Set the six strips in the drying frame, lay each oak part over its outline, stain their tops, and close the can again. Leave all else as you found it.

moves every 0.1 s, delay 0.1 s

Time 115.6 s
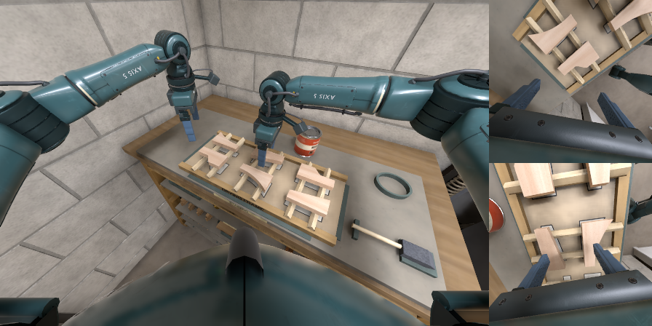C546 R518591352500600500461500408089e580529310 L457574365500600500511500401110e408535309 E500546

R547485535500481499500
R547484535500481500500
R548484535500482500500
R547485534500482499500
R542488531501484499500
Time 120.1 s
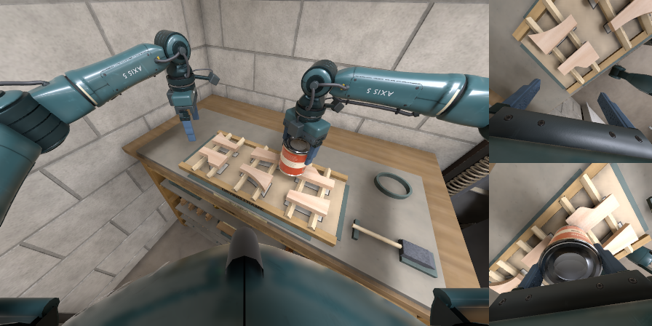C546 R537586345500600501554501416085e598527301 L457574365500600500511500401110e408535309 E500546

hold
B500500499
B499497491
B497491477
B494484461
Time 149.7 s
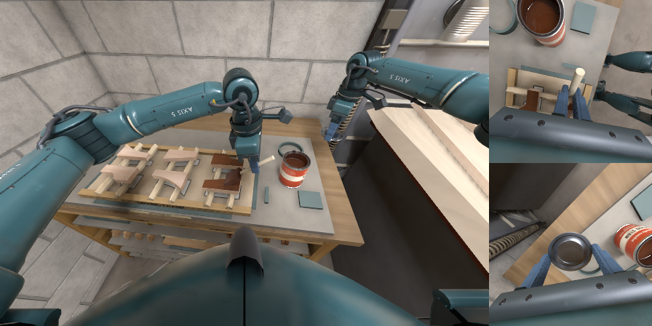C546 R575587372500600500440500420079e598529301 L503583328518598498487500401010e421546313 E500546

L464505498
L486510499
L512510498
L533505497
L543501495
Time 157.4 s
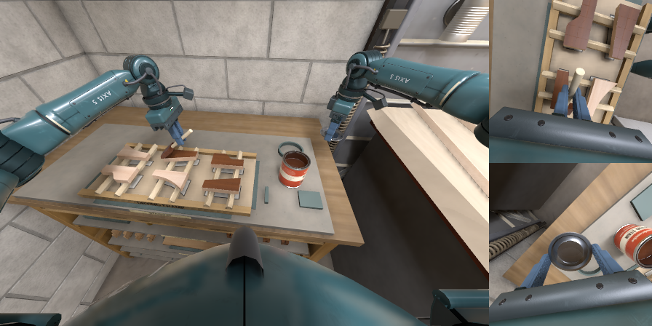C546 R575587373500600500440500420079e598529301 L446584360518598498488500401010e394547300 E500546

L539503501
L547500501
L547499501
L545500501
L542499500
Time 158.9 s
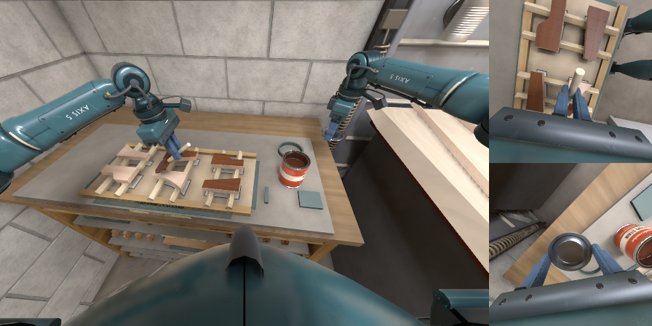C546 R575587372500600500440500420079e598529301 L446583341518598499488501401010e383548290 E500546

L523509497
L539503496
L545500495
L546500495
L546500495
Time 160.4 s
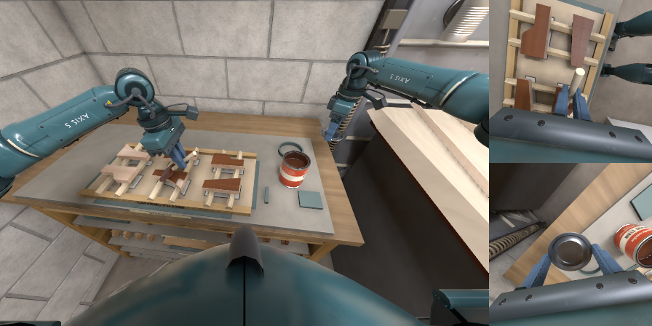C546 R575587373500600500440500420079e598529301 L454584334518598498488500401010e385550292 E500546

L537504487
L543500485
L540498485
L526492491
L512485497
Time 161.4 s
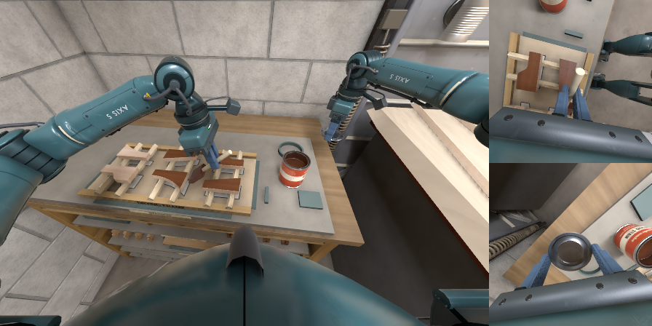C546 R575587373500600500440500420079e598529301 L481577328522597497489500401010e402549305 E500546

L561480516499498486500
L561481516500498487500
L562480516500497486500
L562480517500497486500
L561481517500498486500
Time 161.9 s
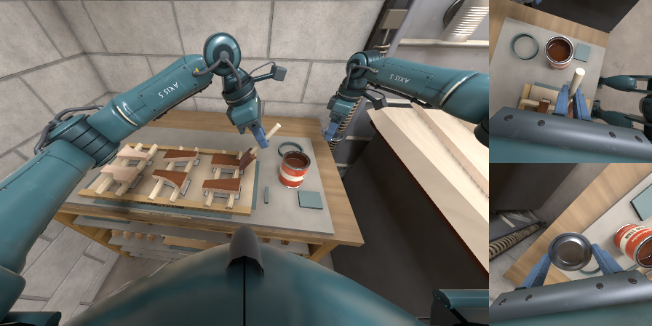C546 R575587372500600500440500420079e598529301 L514565336545589496492500400010e425547313 E500546

L561484517500498486500
L557489516500497487500
L543503512500498490500
L528518508501499493500
L513533505501499496500
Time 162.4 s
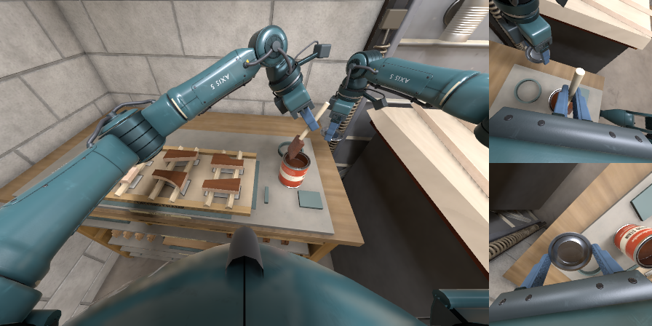C546 R575587373500600500440500420079e598529301 L545559344564577497496499400010e447546315 E500546

L504541502
L500536500
L499527500
L499514500
hold
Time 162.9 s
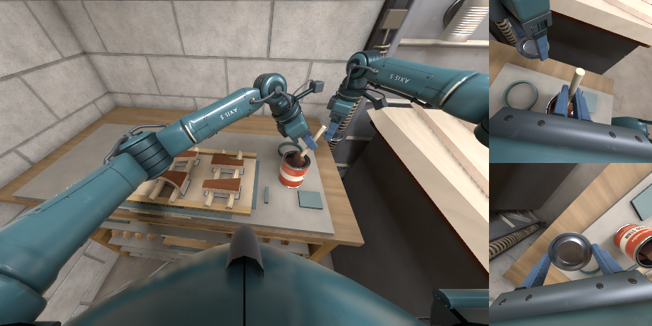C546 R575587372500600500440500420079e598529301 L548577345567574498497500400010e447557313 E500546

L500500500
hold
L500498500
L500489500
L500477500
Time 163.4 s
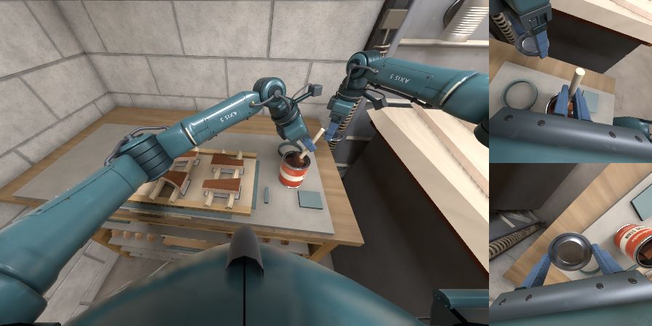C546 R575587372500600500440500420079e598529301 L548577345567574498497500400010e447557313 E500546

L500465500
L498457501
L486462503500500501500
L471474505500500503500
L453489509500501505500
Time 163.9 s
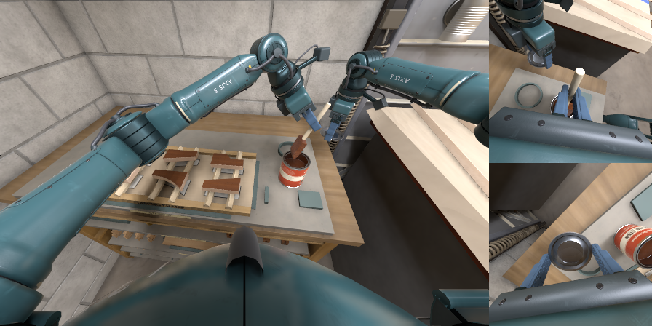C546 R575587373500600500440500420079e598529301 L544559346566575498497500400010e446547315 E500546

L440501511500502507500
L435508512500502507500e460506497
L435511512500501507500
L435512511500501508500
L434512512500501508500
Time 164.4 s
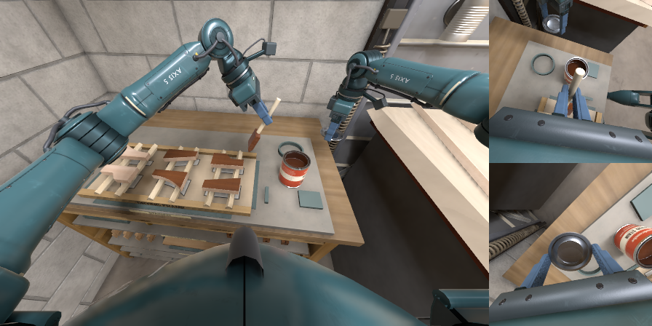C546 R575587372500600500440500420079e598529301 L511560352556583497495500400010e427547314 E500546

L435511512500502508500
L436511512500502508500
L434511512501501508500
L435511512501501507500
L435510512500501507500
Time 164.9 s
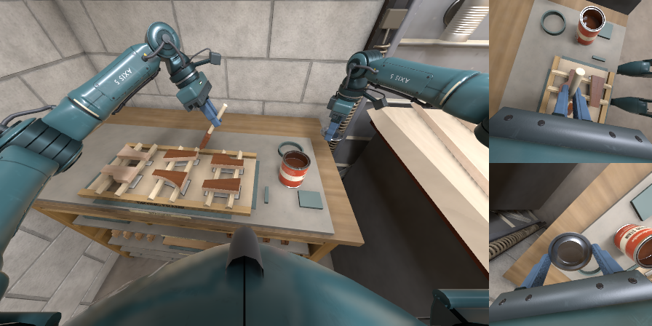C546 R575587373500600500440500420079e598529301 L475566359544590497492501400010e407546308 E500546

L435510512500501508500
L434510512501501508500
L435511512501501508500
L435510512501501508500
L435510512501501508500
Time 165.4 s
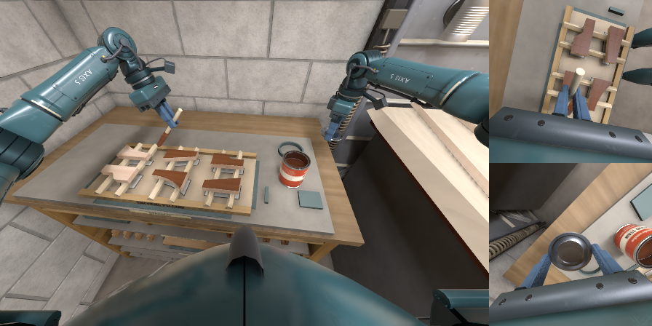C546 R575587373500600500440500420079e598529301 L439572366531595497490500401010e396544301 E500546

L435511512501501508500
L438511512501501507500
L446512510501501506500
L459514508501501505500
L476516505500500504500
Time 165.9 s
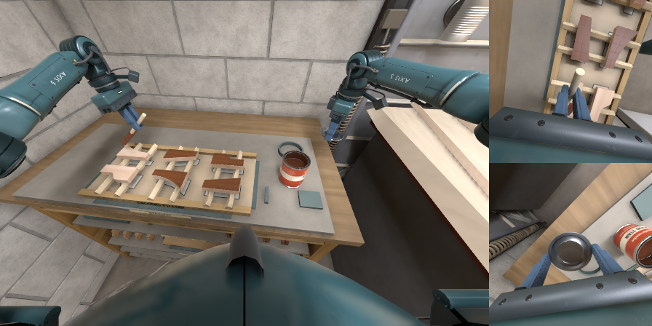C546 R575587372500600500440500420079e598529301 L406578372520598498488500401010e392541299 E500546

L491518502500500502500
L501518501
L508514499
L523508493
L537502487
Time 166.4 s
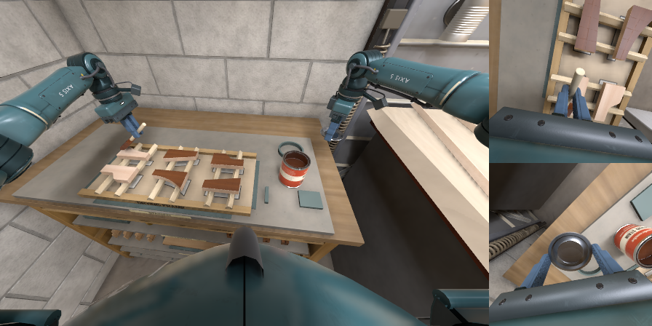C546 R575587372500600500440500420079e598529301 L405586372517598498488500401010e392544299 E500546

L543500484
L541498485
L526492490
L508487496
L481490499
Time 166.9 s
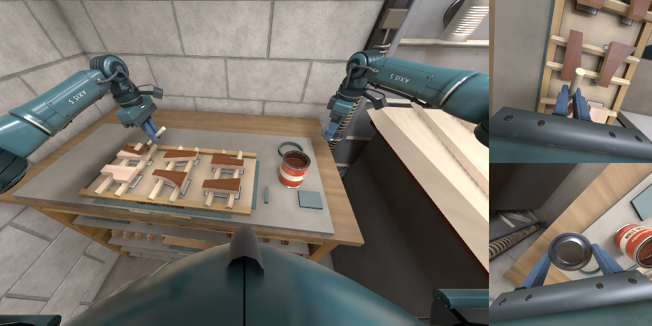C546 R575587372500600500440500420079e598529301 L423584365517599498488500401010e389547296 E500546

L459497498
L450501497
L453503497
L474508498
L498512499
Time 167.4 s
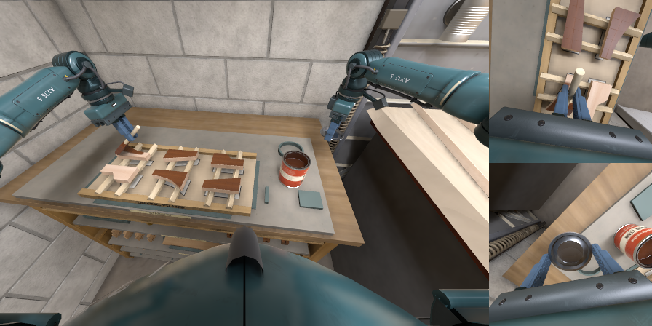C546 R575587373500600500440500420079e598529301 L402584364518598498488500401010e385545292 E500546

L523509498
L539502496
L546500495
L547500494
L546500494
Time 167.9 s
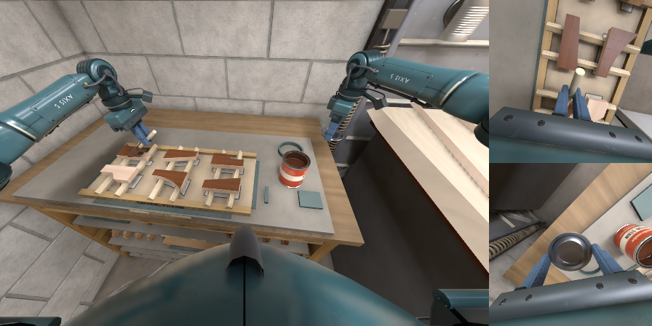C546 R575587373500600500440500420079e598529301 L418587362517599498488500401010e385547293 E500546

L542500495
L526500497
hold
hold
hold
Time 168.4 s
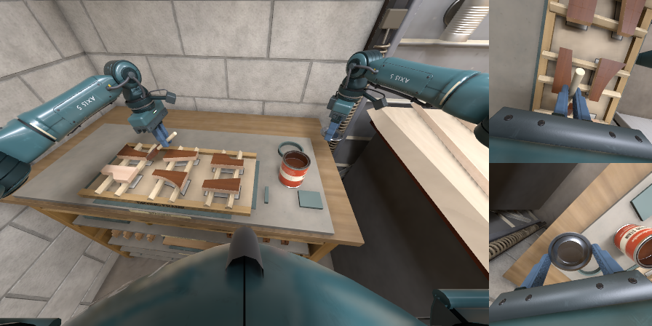C546 R575587373500600500440500420079e598529301 L432587360517599498488500401010e389549296 E500546

L501492500
L499486498
L480489490
L458497481
L448501476
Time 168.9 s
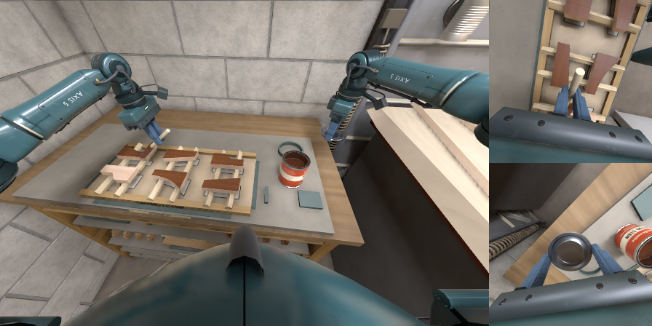C546 R575587372500600500440500420079e598529301 L426583357517599498488500401010e387547294 E500546

L447501475
L448501475
L453501478
L473507486
L499512495
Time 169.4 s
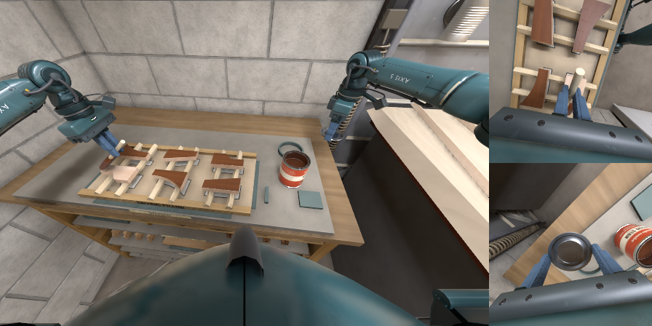C546 R575587373500600500440500420079e598529301 L399584345518598498488500401010e372546276 E500546

L523509497
L539503496
L546500495
L546500495
L546500495
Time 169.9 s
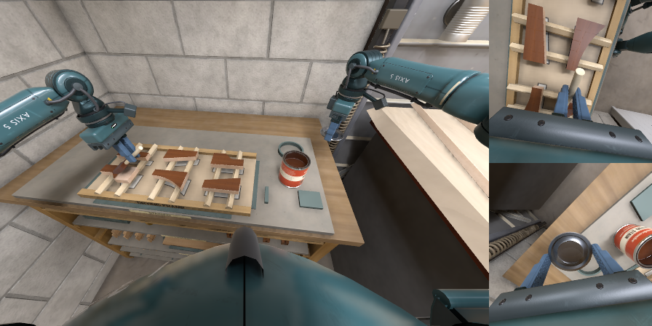C546 R575587373500600500440500420079e598529301 L416587342517599498488500401010e373548277 E500546

L543499495
L527492497
L507486498
L479490497
L456498495
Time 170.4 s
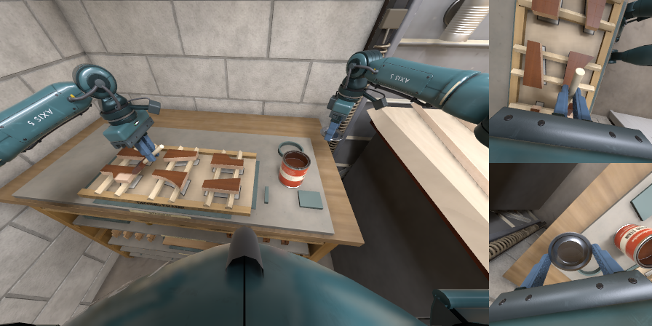C546 R575587372500600500440500420079e598529301 L429583340517599498488500401010e377549283 E500546

L447501495
L450502495
L473507496
L497512498
L517509497
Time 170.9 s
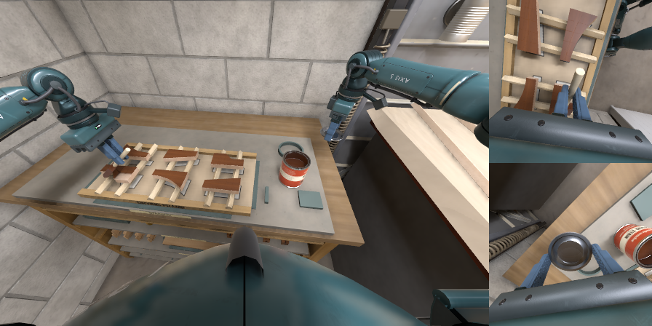C546 R575587373500600500440500420079e598529301 L408585338518598498488500401010e370547271 E500546

L528503495
L531500495
L531500495
L531500494
L529499494
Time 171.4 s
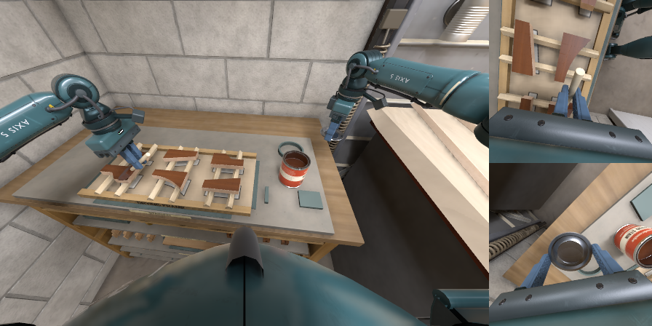C546 R575587372500600500440500420079e598529301 L423587335517599498488500401010e372549275 E500546

L520492497
L509485499e503492507
L506483500500497500500e501492504
L508486500500492501500
L517493499499483504500
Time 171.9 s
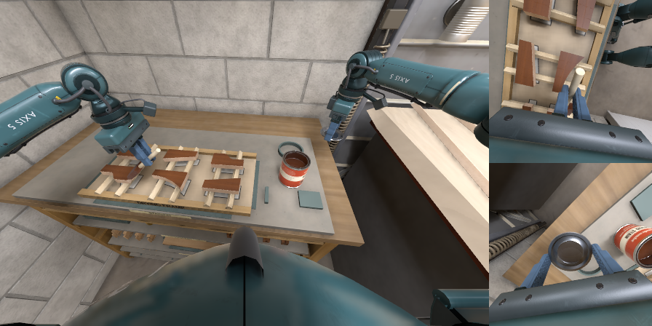C546 R575587373500600500440500420079e598529301 L431581334517599499492500400010e375548279 E500546

L526500499499474506500
L533505498499468507500
L537508497498464507500
L538509496496462507500e527493530
L538510495495462507500e529483530
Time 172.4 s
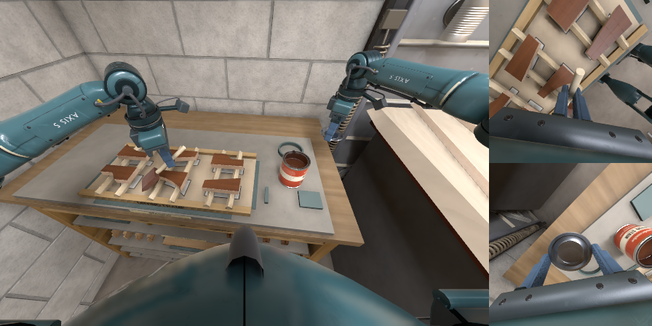C546 R575587372500600500440500420079e598529301 L447582333504600502545500411010e383549290 E500546

L538510495494462506500e531486528
L538509495493462505500e532489525
L540509495493461504500e534494523
L540509494493462503500e533502519
L541510494491462502500e533508516
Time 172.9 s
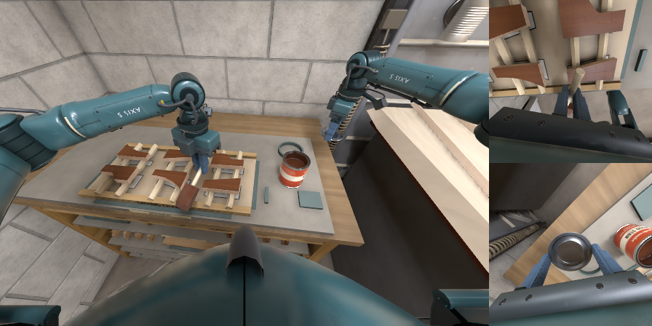C546 R575587373500600500440500420079e598529301 L469587330496599489593500464010e400542305 E500546

L541509494491462501500e531509513
L542509494492461500500
L542509495492462499500
L543509496492462497500
L543509497492462496500
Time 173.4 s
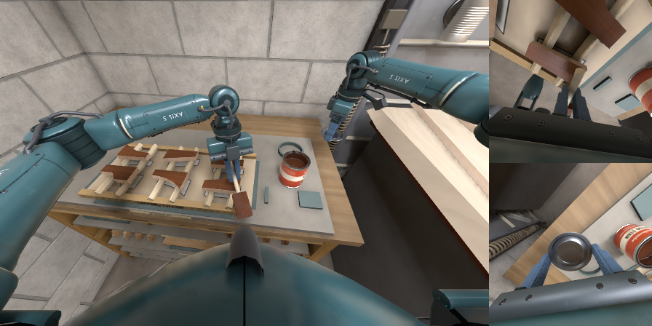C546 R575587372500600500440500420079e598529301 L492593327509596474594500535010e417547311 E500546

L544509497493462495500
L544508498494462494500
L543508499495462493500
L542509499495463492500
L538511499497466493500e509519497
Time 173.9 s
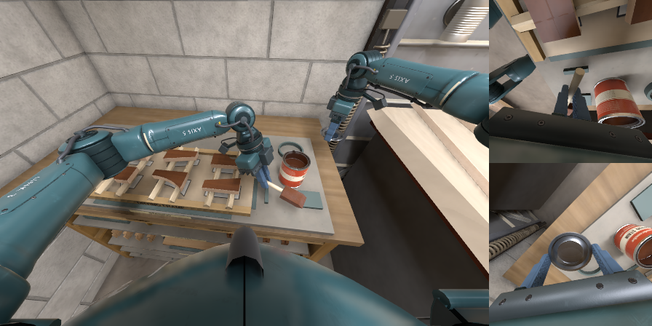C546 R575587372500600500440500420079e598529301 L516598325538590480547500588010e424555312 E500546

L532514500498472494500
L520516500499482496500
L507516500500492498500
L502511500
L500505500
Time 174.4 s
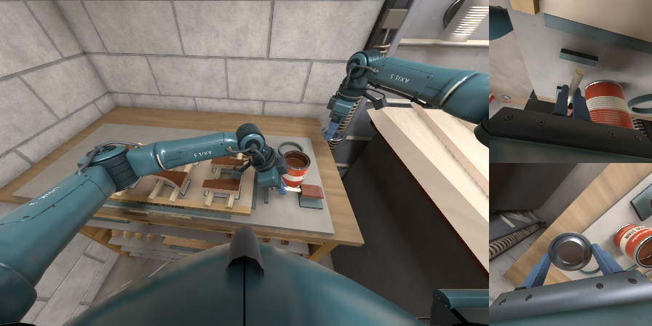C546 R575587373500600500440500420079e598529301 L528606325550587494513500599010e428563310 E500546

L500501500500500500500
hold
hold
L500505500
L500511500
L499513500500500501500
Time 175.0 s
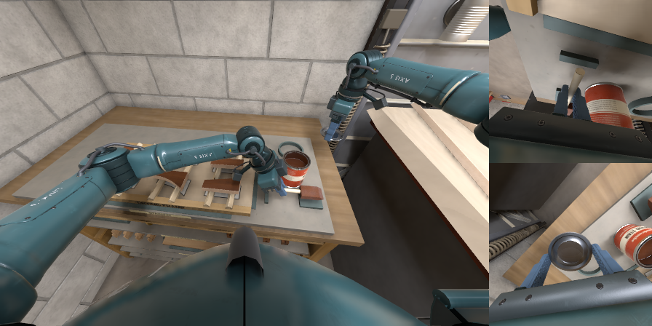C546 R575587373500600500440500420079e598529301 L528607325550586494513500599010e428564310 E500546

L499512500
L500508500
L500504500500500500524
hold
hold
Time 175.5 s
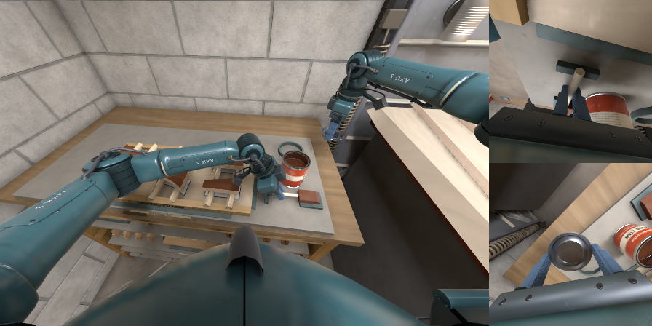C546 R575587372500600500440500420079e598529301 L528612325549587494513500599012e428566309 E500546

hold
hold
hold
L500498500
L500490500
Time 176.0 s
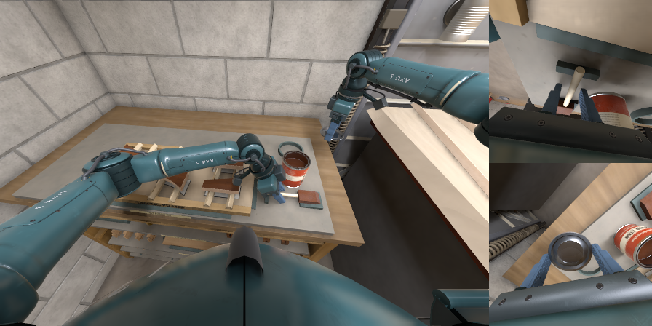C546 R575587372500600500440500420079e598529301 L528612325549587494513500599034e428566309 E500546

R499500499 L500478501
R492498494500497500500 L498466501
R482496487500493500500 L494457500500500501540
R469493478500488500500 L486455499500500502540
R459490470500483500500 L476458500500500503540
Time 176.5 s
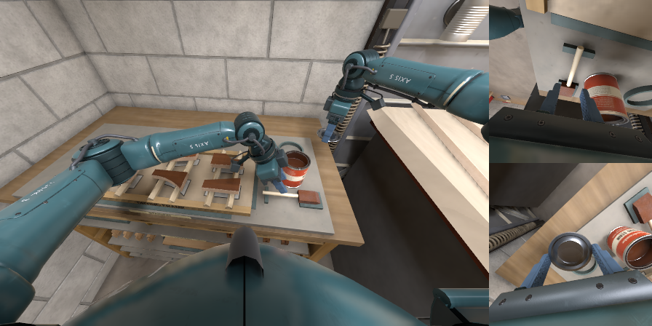C546 R570586368500600500446500416079e599528300 L526595326548587494513500599043e427559311 E500546

R452489465500480500500 L460467501500500505540
R451489463499480500500 L446477500500500507540
R453491465499481500500 L438486499501500509540
R459495470500484501500 L435492499501500509536
R474501481500489501500 L435495500501500509500
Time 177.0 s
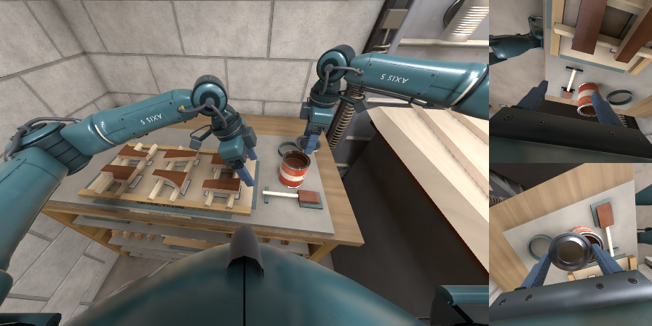C546 R544580350500600500479501402079e600525299 L499581325537593496512500599088e410549309 E500546

R486507491499494500500 L435495500501501510500
R494506497 L435495500500501510500
R498503499 L434495500500500509500
L433495500501500509500
R500501499 L434494499501500509500
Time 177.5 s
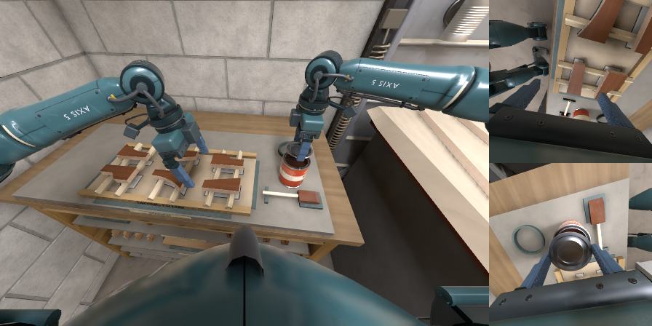C546 R538582346500600500487500401079e598526301 L463578325522598497512500599110e388543296 E500546

L434494500501500510500
L435494500501500510500
L437495500501500509500e478490468
Re499496500 L442495500501501508500
L455495500501500507500
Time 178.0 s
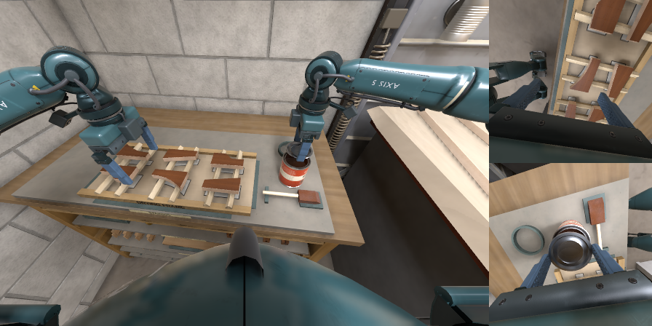C546 R539582346500600500487500401079e598525300 L428574325505600499513500599110e373538277 E500546

L470497500500500505500
L485499500
L496500501500500501500
hold
hold
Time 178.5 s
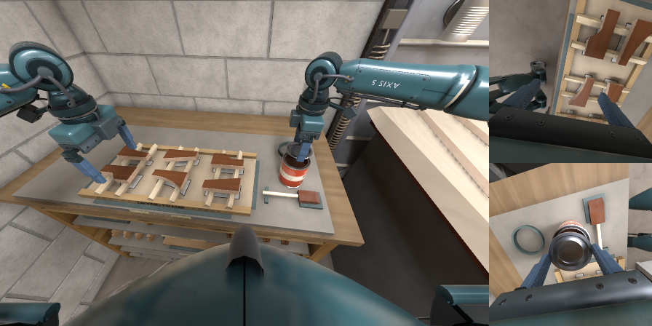C546 R539582346500600500487500401079e598525300 L417573325500600500513500599110e369537270 E500546

hold
hold
R500507500500499500500
R500515499
R501519499 L500500500
R501518499
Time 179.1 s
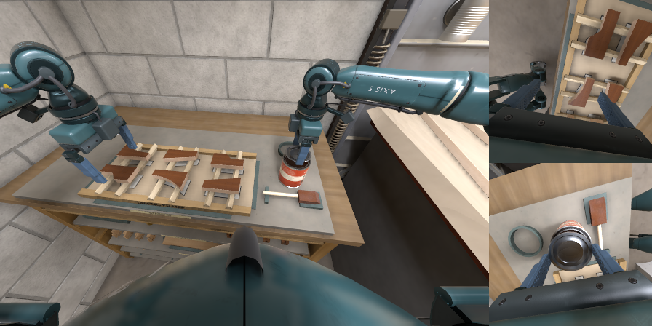C546 R538587346500600500488500401079e598526301 L417573325499600500513501599110e369537271 E500546

R500515499
R500512500
R500511501
R500514501
R500518501500499501500
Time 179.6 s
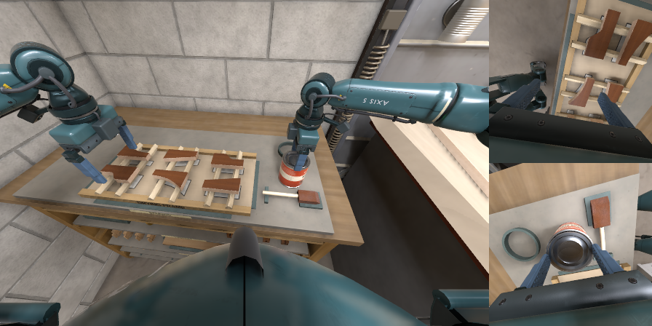C546 R539592346500600500488500401079e598529302 L417573326499600500513500599110e369537271 E500546

R500520501
R501514500500499500500
R501507500
R500501500
R500495501
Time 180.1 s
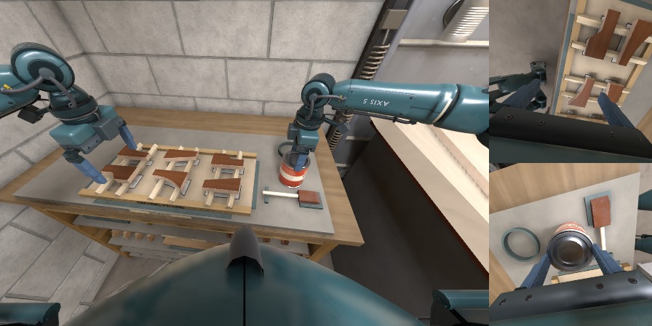C546 R539592345500600500487500401079e599530301 L417574325499600500513500599110e369537271 E500546

R500494501
R500494500
hold
hold
hold
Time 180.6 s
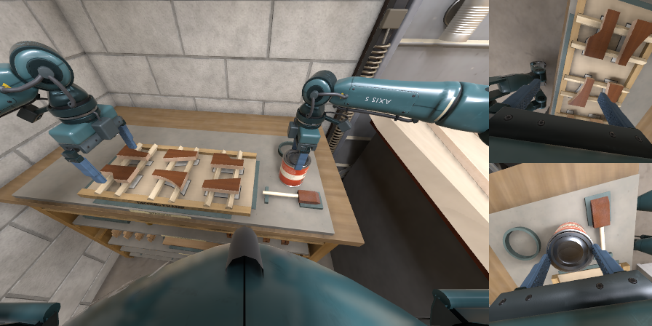C546 R539591345500600500488500401079e599529301 L417573325499600500513500599110e369537270 E500546

R500501500
R500504500500500500523
hold
hold
hold
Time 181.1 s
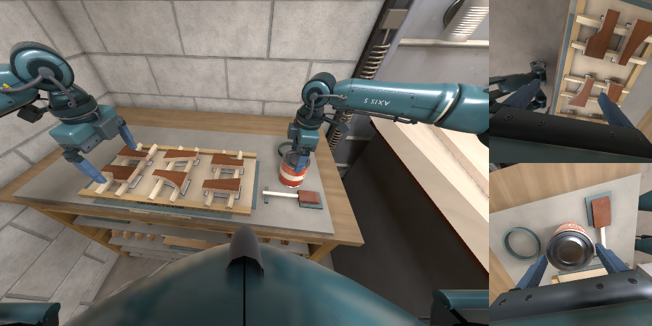C546 R539592345500600500488500401096e599529301 L417573325499600500513500599110e369537271 E500546

hold
hold
R500502500
R500509500
R500516500
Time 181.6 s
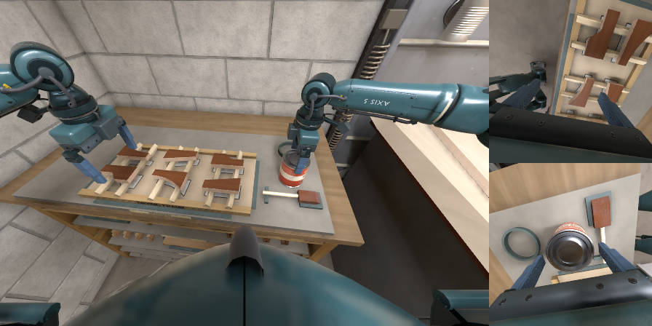C546 R539592345500600500488500401102e599530301 L417573325499600500513500599110e369537271 E500546

R500519500
R500517500
R500511500
R500505501500500500460
R500502500500500500460
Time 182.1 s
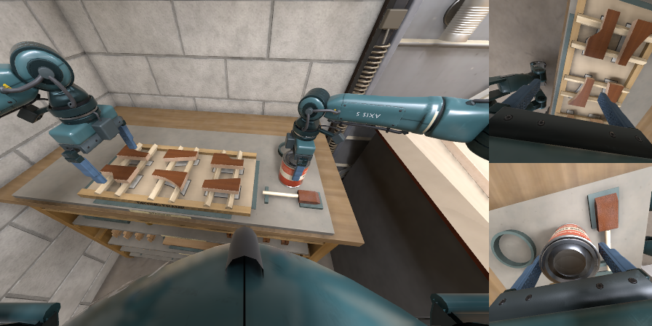C546 R539600345500600500488500401102e598533301 L417573325499600500513500599110e369537270 E500546

R500500500500500500460
R500500500500500500460
R500500500500500500460
R500500500500500500490
R500498500500500500490
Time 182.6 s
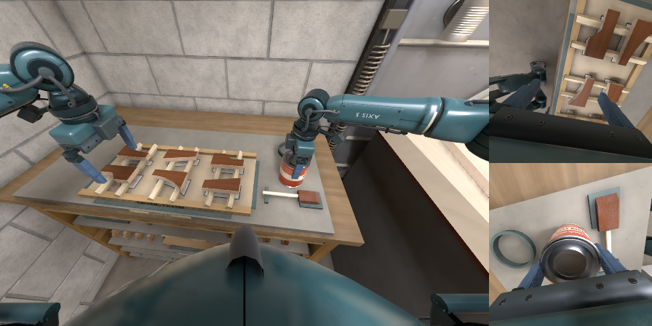C546 R539601345500600500488500401084e598534301 L417573325499600500513500599110e369537271 E500546

R500492500500500500490
R501484501
R504478505500498500500
R509477511500495500500
R519480521500491500500e501489498
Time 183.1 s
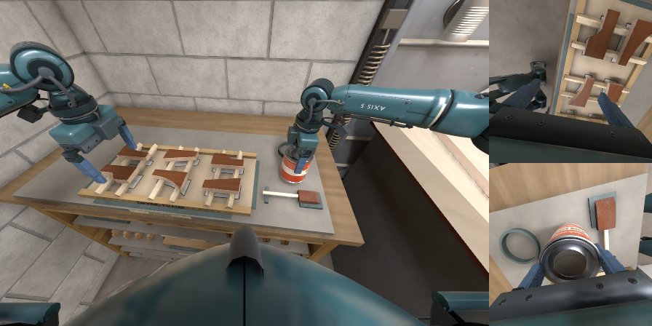C546 R540594347500600499491499400084e599531301 L417573325499600500513501599110e369537270 E500546

R528483530501488500500
R530485533501487500500
R527487531501487500500
R521490524500490499500
R514493515500493499500
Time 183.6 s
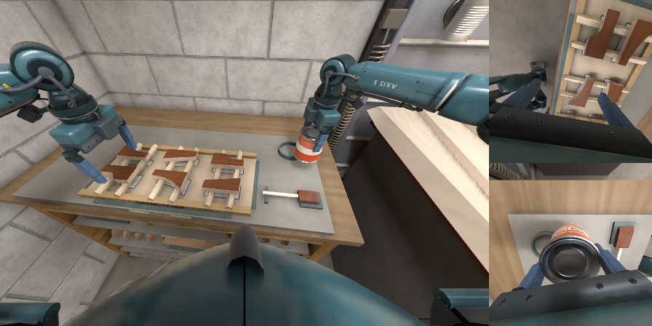C546 R554586362499600500513500401084e598528301 L417573325499600500513501599110e369537270 E500546

R506496507
hold
hold
R500499500
hold
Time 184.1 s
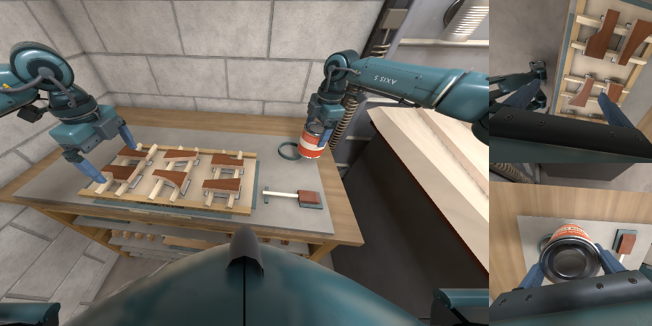C546 R557585365500600500517500401084e597528302 L417573325499600500513501599110e369537270 E500546

B501502504
B502507516
B504513531
B506519546
B507524558
